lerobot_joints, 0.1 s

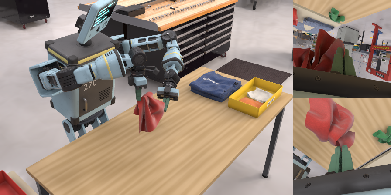R joints 123 17 -90 73 -71 102 -2, 502 -85 414, -1 -1 -100, 86 -51 0, 3. L joints 118 41 -121 102 -18 9 113, 542 61 294, 38 -82 -43, 91 42 0, 2. Torso joints 505. Base. Camera 1349 -973 1138, -57 64 -51, 75 66 -2
{"right_j1.pos": 122.8, "right_j2.pos": 16.9, "right_j3.pos": -90.4, "right_j4.pos": 72.6, "right_j5.pos": -71.4, "right_j6.pos": 102.5, "right_j7.pos": -1.7, "right_grip.pos": 3, "left_j1.pos": 118.3, "left_j2.pos": 41.0, "left_j3.pos": -121.4, "left_j4.pos": 102.1, "left_j5.pos": -17.8, "left_j6.pos": 9.4, "left_j7.pos": 113.3, "left_grip.pos": 2, "t1.pos": 504.6, "forward.pos": 0.0, "left.pos": 0.0, "turn_left.pos": 0.0}

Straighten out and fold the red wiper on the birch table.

{"right_j1.pos": 123.0, "right_j2.pos": 16.9, "right_j3.pos": -90.3, "right_j4.pos": 72.7, "right_j5.pos": -71.4, "right_j6.pos": 102.5, "right_j7.pos": -1.6, "right_grip.pos": 5, "left_j1.pos": 128.5, "left_j2.pos": 38.7, "left_j3.pos": -128.5, "left_j4.pos": 99.6, "left_j5.pos": -21.0, "left_j6.pos": 20.0, "left_j7.pos": 120.3, "left_grip.pos": 0, "t1.pos": 503.8, "forward.pos": 0.0, "left.pos": 0.1, "turn_left.pos": 0.0}
